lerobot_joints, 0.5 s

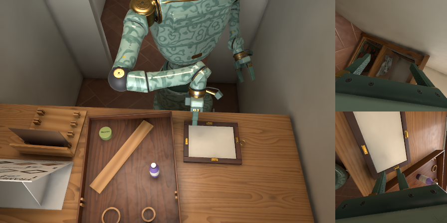R joints 87 41 -86 119 92 -119 53, 508 -190 906, 42 -20 -89, 79 -40 46, 29. L joints -40 22 -10 124 -34 -29 -24, 295 265 704, 82 2 -57, 57 2 82, 110. Torso joints 274. Base. Camera 916 -476 1800, -47 19 -86, 39 92 -1
{"right_j1.pos": 86.8, "right_j2.pos": 40.7, "right_j3.pos": -86.4, "right_j4.pos": 118.9, "right_j5.pos": 92.1, "right_j6.pos": -119.2, "right_j7.pos": 53.2, "right_grip.pos": 27, "left_j1.pos": -40.0, "left_j2.pos": 22.3, "left_j3.pos": -10.1, "left_j4.pos": 124.3, "left_j5.pos": -33.9, "left_j6.pos": -29.5, "left_j7.pos": -23.8, "left_grip.pos": 100, "t1.pos": 273.5, "forward.pos": 0.0, "left.pos": 0.0, "turn_left.pos": 0.0}

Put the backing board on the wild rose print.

{"right_j1.pos": 88.0, "right_j2.pos": 66.4, "right_j3.pos": -77.1, "right_j4.pos": 118.5, "right_j5.pos": 111.5, "right_j6.pos": -112.0, "right_j7.pos": 24.5, "right_grip.pos": 26, "left_j1.pos": -40.0, "left_j2.pos": 22.3, "left_j3.pos": -10.1, "left_j4.pos": 124.3, "left_j5.pos": -33.8, "left_j6.pos": -29.6, "left_j7.pos": -23.8, "left_grip.pos": 100, "t1.pos": 273.5, "forward.pos": 0.0, "left.pos": 0.1, "turn_left.pos": 0.0}
